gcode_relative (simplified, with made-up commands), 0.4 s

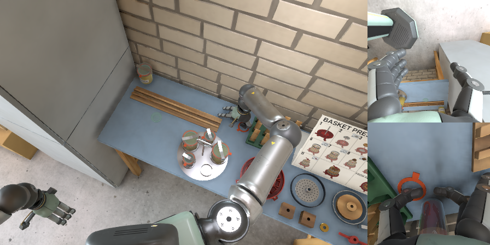R 499 -563 0, -1 0 -100, 85 52 -1, 19, tips 0 -20 128, 23 102 130, 0 17 130, -23 103 129. L 352 289 244, -1 0 -100, 83 55 -1, 94, tips 0 57 145, 23 -54 147, 0 -55 147, -23 -54 147. Base. Camera 57 -110 1291, 39 -14 -91, -36 -93 -1

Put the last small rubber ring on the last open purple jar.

T1 G91 G1 X-0.2 Y0.3 Z-0.2 A0.0 B0.0 C0.0 S8.8
T1 M100 (thumb) 0.0 3.4 0.0
T1 M100 (middle) 0.0 -4.2 0.0
T2 G91 G1 X0.0 Y0.0 Z0.0 A0.0 B0.0 C0.0 S94.1
